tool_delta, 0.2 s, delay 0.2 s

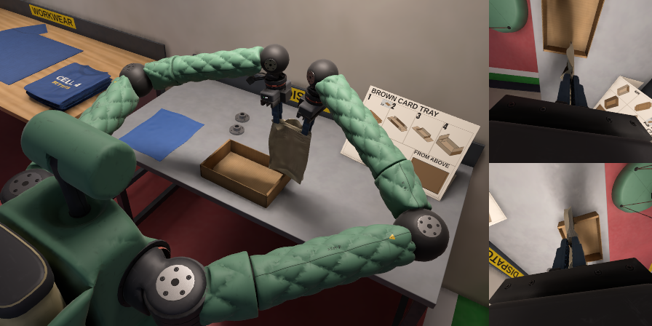R 213 742 1023, -8 99 9, -61 2 -80, 8. L 124 741 1083, 11 99 -5, 60 -3 80, 4. Base. Camera 1054, 1 65 76, 100 -2 0

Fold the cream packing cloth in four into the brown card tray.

R459533503500500500497 L542467493501500500502 B500500500
